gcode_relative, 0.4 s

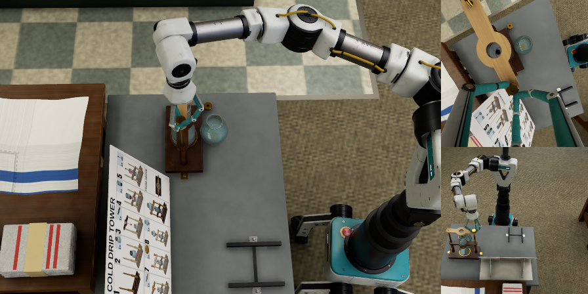R 705 -118 312, -1 0 -100, -68 73 1, 23, tips 0 -20 198, -8 14 192, -12 12 198. Camera 561 590 1614, 2 -44 -90, -99 -10 3

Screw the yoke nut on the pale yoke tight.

G91 G1 X0.3 Y-0.4 Z0.1 A0.0 B-0.2 C-7.2 S20.3
M100 (index) 3.4 -9.4 -0.7
M100 (middle) 0.1 3.3 1.1
